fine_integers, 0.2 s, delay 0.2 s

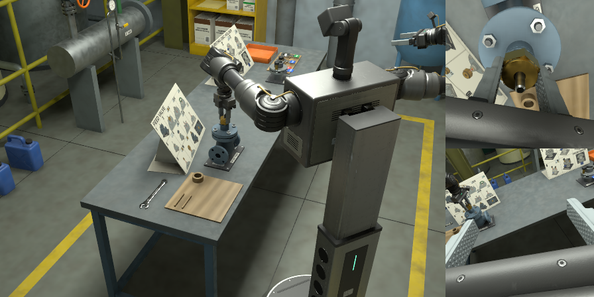R 334 -521 1393, 82 49 -29, 50 -87 -4, 110. L 636 162 1015, 0 0 -100, -98 -22 0, 40. Base. Camera -1101 979 2118, 76 -35 -55, -42 -91 0
33423,-52119,139311,-22119,-5538,-16208,11000,63572,16178,101527,24519,-19635,-25,3975,0,0,0

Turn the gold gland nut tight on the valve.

33354,-52086,139337,-22118,-5546,-16219,11000,63460,16221,101515,20955,-23407,-28,3018,-1,10,4
